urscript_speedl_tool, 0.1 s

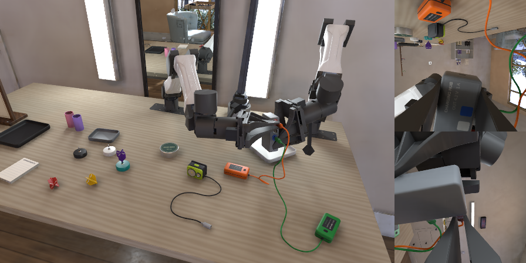R 203 343 605, 96 -10 -25, -5 -98 19, 10. L 214 420 639, -92 28 -26, 21 -19 -96, 52. Camera 560, 0 52 86, 100 -1 0

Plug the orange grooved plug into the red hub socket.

speedl(in_tool([0.003, 0.002, 0.000, 0.00, 0.02, -0.02]), a=5) # right
rq_move(254) # right
speedl(in_tool([-0.001, 0.006, -0.001, -0.02, 0.00, 0.01]), a=5) # left
rq_move(114) # left
